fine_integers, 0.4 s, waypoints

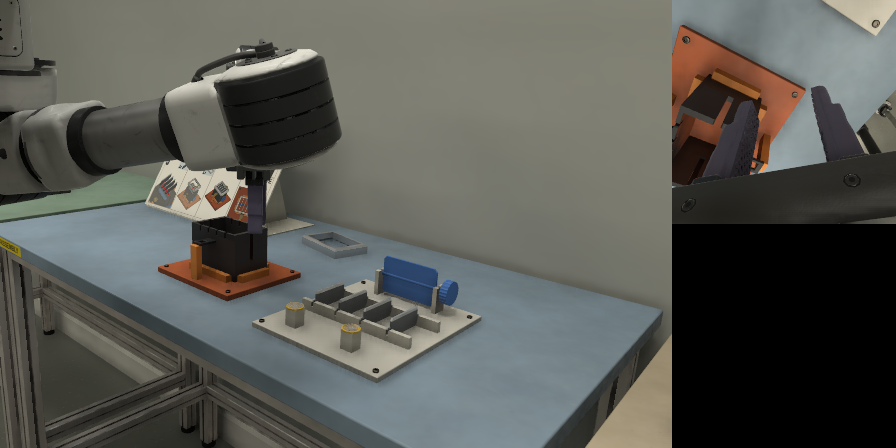R 570 -85 126, 0 0 -100, -80 -60 -1, 42. Base. Camera -67 -678 346, 79 56 -25, 58 -81 4
56953,-8542,12598,-28052,14040,-41,4247,0,0,0

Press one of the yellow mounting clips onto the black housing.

54104,-15175,11623,-30480,7631,-100,4247,1,-4,0
